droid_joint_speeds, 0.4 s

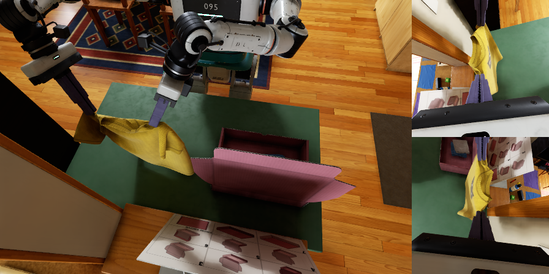R joints 120 42 -102 63 -60 82 -64, 613 -250 375, 30 38 -88, 95 -12 27, 2. L joints 103 5 -69 55 89 -85 -34, 614 -54 376, 31 -42 -86, -95 -14 -27, 3. Torso joints 327. Base. Camera 918 180 903, -46 -15 -87, -22 97 -5

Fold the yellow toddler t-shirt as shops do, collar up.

[0.01, -0.02, 0.01, -0.01, 0.00, 0.01, 0.01, 1.00, 0.01, 0.01, 0.01, -0.01, 0.01, -0.02, -0.01, 1.00, 0.001, 0.000, 0.000, 0.000]
